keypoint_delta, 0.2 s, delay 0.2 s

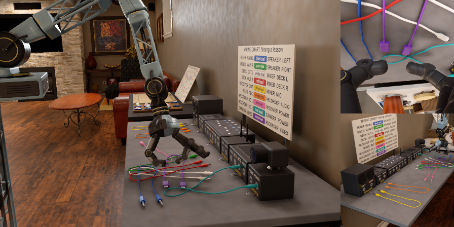R -9 397 1047, 17 90 -41, 98 -13 12, 31, tips 0 -29 158, 30 125 157, 0 26 160, -30 125 157. Camera 469, -1 20 98, 100 3 0

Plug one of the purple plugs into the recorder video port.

R489517510497499500489501495t500500500i500500500m500500500r500500500
